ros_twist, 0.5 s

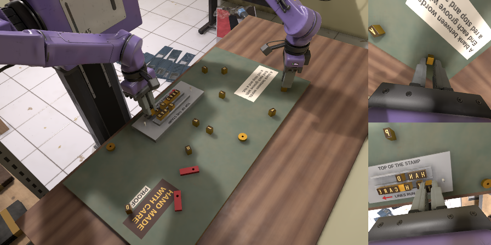R 375 -76 76, 15 0 -99, 4 -100 0, 13. L 646 294 54, 0 0 -100, -50 86 0, 19. Camera 871 -423 687, -46 46 -76, 76 64 -8

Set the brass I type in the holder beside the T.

right_twist: {linear: {x: -0.004, y: -0.001, z: -0.030}, angular: {x: 0.02, y: 0.00, z: 0.00}}
right_gripper: {position: 0.006}
left_twist: {linear: {x: 0.000, y: 0.001, z: -0.037}, angular: {x: 0.00, y: 0.00, z: -0.02}}
left_gripper: {position: 0.022}
